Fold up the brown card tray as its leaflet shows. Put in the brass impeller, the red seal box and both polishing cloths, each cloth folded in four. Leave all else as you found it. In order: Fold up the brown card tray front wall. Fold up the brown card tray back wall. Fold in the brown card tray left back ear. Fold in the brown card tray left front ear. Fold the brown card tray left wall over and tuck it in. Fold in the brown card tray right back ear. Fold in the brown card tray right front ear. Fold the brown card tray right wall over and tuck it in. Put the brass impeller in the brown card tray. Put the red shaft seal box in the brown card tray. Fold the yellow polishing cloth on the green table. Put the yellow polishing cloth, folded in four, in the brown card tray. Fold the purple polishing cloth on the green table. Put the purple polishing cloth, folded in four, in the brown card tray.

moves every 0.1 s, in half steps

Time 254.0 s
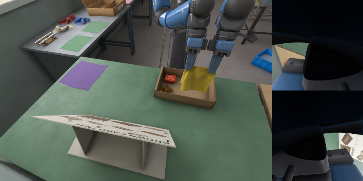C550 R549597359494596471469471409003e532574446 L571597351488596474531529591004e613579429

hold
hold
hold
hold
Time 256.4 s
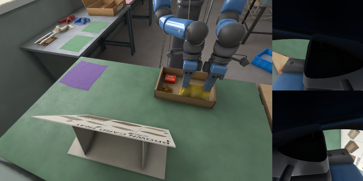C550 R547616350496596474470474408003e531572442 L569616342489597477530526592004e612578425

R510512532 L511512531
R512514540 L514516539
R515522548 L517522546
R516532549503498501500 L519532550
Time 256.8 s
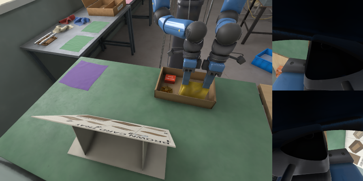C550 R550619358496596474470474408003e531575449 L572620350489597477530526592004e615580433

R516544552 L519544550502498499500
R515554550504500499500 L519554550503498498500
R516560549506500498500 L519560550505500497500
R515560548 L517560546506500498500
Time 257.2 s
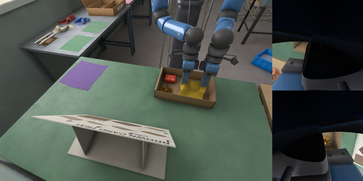C550 R554630368496597477470477408003e530578457 L575631361490597478530524592004e621582443

R513556544504500499500 L516554542
R512546535 L515544536503500498500
R509532528502500499500 L511532527
R505520521 L508520519
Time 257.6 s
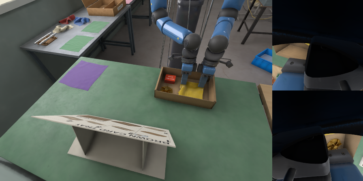C550 R556640376497598478469478407003e529580463 L578640369491598481531521593004e624582449

R502512513 L503512512
L502508506
R498508501
hold
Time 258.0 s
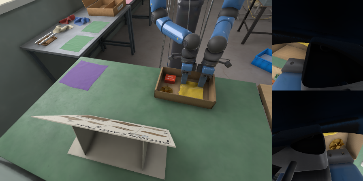C550 R557641378497598478469478407003e528580464 L578642371490598481531521593004e625582450

hold
hold
R498502504504500499500 L502498503502498499500
R500500507506500498500 L503494505506498498500
R503498512511498498500 L505494511509500496500
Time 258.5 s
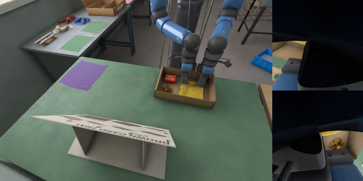C550 R557641378498598480469480407003e528580464 L579641371491598483530519593004e625582450

R505500518512498497500 L507496517511500495500
R505500521514500495500 L508496519514500495500
R506502523515500497500 L508498519514500495500
R504504517512500497500 L506500515511500495500
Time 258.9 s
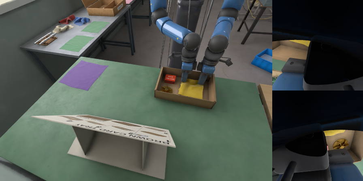C550 R558640382501599489469489405003e529580463 L580641375494599492531510595004e624582449

R502506513511500498500 L504502509509500496500
R501506509508500497500
R501504504504500499500
hold
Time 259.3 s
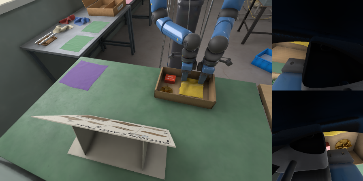C550 R559640383502600493469494405003e529579462 L580641376495600496531506595004e624582448

hold
R498504501502500499513 L502498499500500500512
R497502499 L501496497
R497498499 L499494496
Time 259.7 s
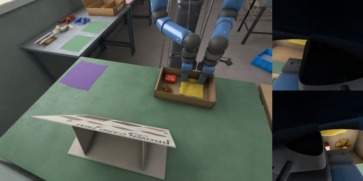C550 R558640383502600493469494405011e529579462 L580641376495600496531506595004e623582448

R499492498 L499490496
R501482497 L499482498
R500474500 L500474500
R499460498 L501462497
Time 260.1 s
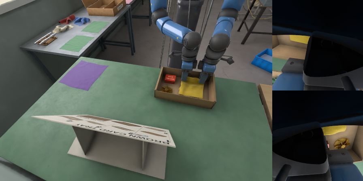C550 R558637383502600494469495405016e529579462 L580637376495600496531506595016e623582448

R496450498501500502514 L501450494500500500514
R492440496 L503440493
R488436493500500500528 L505436489502500499515
R484442491 L508442483
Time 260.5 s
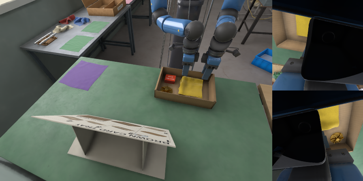C550 R557624382502600494469495405029e529579460 L581625374496600496531505595044e622582445

R482456491 L508454480500500500500
R488476493 L504476488
hold
hold
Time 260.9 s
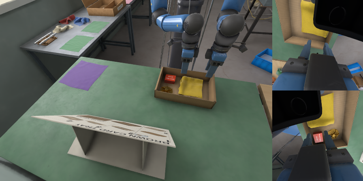C550 R554618381502600494469495405044e529578458 L582618371495600496531505595044e620582442

L501500502
hold
hold
R482500498500494500500 L494500502500494500500
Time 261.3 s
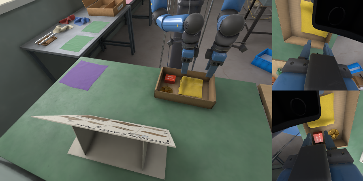C550 R554618381502600494470495405044e529578458 L582618372496600496530505595044e620582442

R461500495501486502500 L486500505502486499500
R437500492503478501500 L477500508503478498500
R418500490503472501500 L468500514502472496500
R411500486504468502500 L463500517502468496500
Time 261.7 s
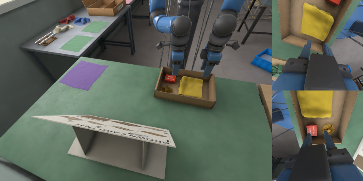C550 R539619379503600496487496401044e526578458 L577619374498600497513503599044e619581441

R410502481504468502500 L463500520503466498500
R412502477504468502500 L465502524504468499500
R417500477502468503500 L465502526504470499500
R435498479502474503500 L471500525502476499500
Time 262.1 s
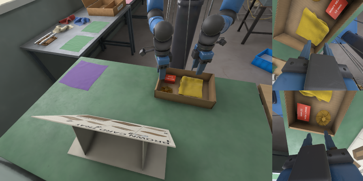C550 R520619373502600499511499401044e521577453 L569619379500600499489501599044e617581440

R457500486502482503500 L480500516502482499500
R478500493 L491500508
L497498502
hold
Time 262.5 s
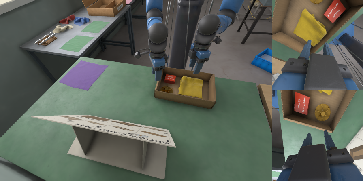C550 R516619372501600500517500401044e520576450 L567619380500600500483500599044e616581439

R501498502
hold
B503496496
R500500500 B507488489
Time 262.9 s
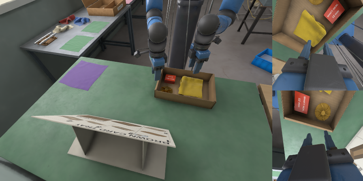C550 R515618372500600500516500401044e519576450 L565619380500600500484500599044e615581439

B513478480
B517470472
B522462465
B525456460
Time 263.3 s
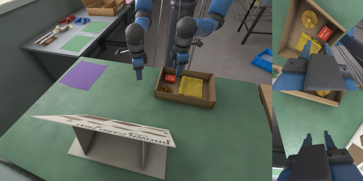C550 R488619376500600500507500400044e503576453 L539619379500600500493500600044e598581434

B528450455
B529446450
B531443447
B532442446
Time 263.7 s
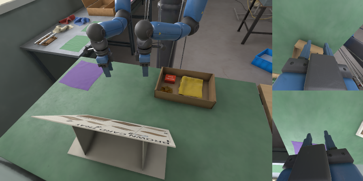C550 R445619386501600500491500400044e472576460 L496619382500600500509500600044e564581427

B532441445
B531442446
B530445449
B529449452
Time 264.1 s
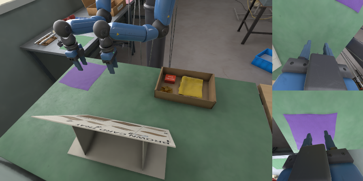C550 R402619405501600500475500403044e441576473 L452619392501600500525500597044e526581426

B526454457
B523460462
B519467469
B515475476
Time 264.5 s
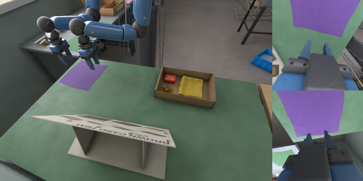C550 R376619422501600500465500406044e420576486 L424619403501600500535500594044e499581429

B510483483
B505491491
hold
hold
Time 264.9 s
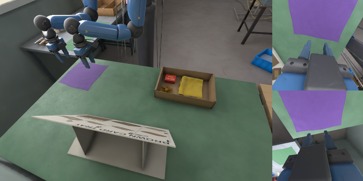C550 R371619425501600500463500407044e415576490 L418619406501600500537500593044e492581431

hold
hold
hold
R497506503 L497506501 B500500500
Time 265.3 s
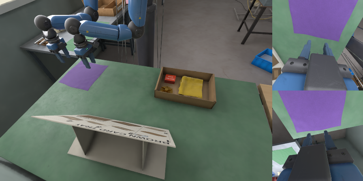C550 R371619425501600500463500407044e415576490 L419619406500600500537500593044e492581430

R497532503 L499532502
R497560501 L499560502
R499572502 L499572502
R497574503 L499574502
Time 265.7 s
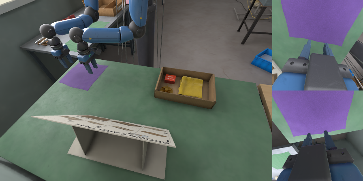C550 R371632426501600500463500407044e416577491 L419632406500600500537500593044e493581431

R494576504 L497574501
R494570504 L497570503
R497542501 L497542501
L500512500
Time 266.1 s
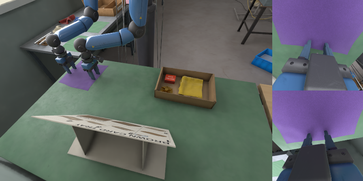C550 R370644426501600500463500407044e415576491 L418644406501600500537500593044e494581431

hold
hold
hold
hold
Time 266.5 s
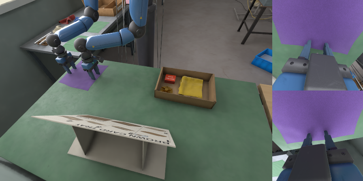C550 R370644426501600500463500407044e415576491 L418644406500600500537500593044e494581431

R500502500 L500500500
R500504500 L502504501
R500506500 L502506501
L500508500500500500497
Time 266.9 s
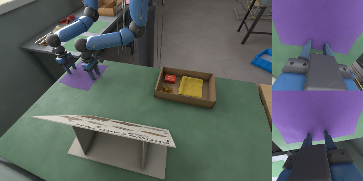C550 R370644426500600500463500407044e415576491 L418644406500600500537500593044e494581431

R500506500500500500495 L500508500500500500495
R500508500
L500506500500500500495
R500508500500500500495
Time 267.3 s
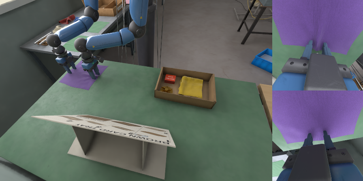C550 R370644426500600500463500407037e415576491 L418644407500600500537500593036e494581431

hold
R500506500
R500506500501500498495 L500506500500500500495
hold
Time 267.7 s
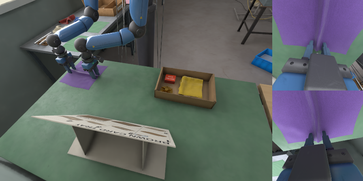C550 R370644426500600500463500407032e415576491 L418644407500600500537500593031e494581431

R500508500500500500497 L500506500500500500497
hold
hold
hold
R501508503499500497495 L501506498500500500495
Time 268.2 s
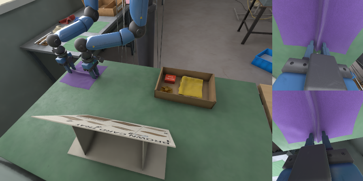C550 R370644426499600500463500407030e415576491 L418644407500600500537500593028e494581431

hold
R499506502500500500497 L500506500500500500497
hold
R500508500
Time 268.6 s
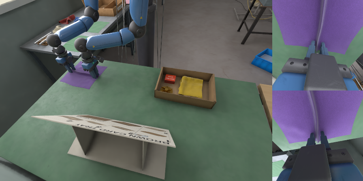C550 R370644426500600500463500407022e415577491 L418644407500600500537500593021e494581431

hold
R500508500501500498495 L501508498501500498495
hold
R500506500500500500497 L500506500500500500500
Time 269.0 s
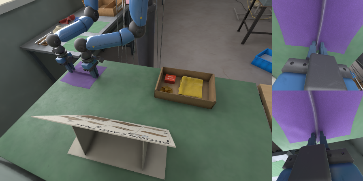C550 R370644426500600500463500407015e415576491 L418644407500600500537500593016e494581431

hold
R500508500
hold
R500508500501500498495 L501506498500500500495
hold
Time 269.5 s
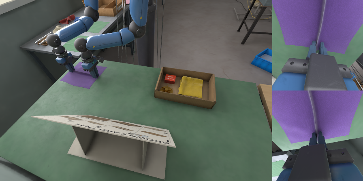C550 R370644426500600500463500407010e415576491 L418644407500600500537500593016e494581431

R500510500499500497497 L500508500
hold
R501508503500500500497 L501508498500500500504
L499506497500500500504
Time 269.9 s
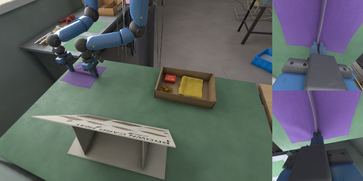C550 R370644426500600500462500407002e415576491 L418644407500600499537501593009e494581431

R500510500 L501506498501500498504
L500508500501500498504
L500508500500500500504
R500510500501500498504 L500506500500500500504
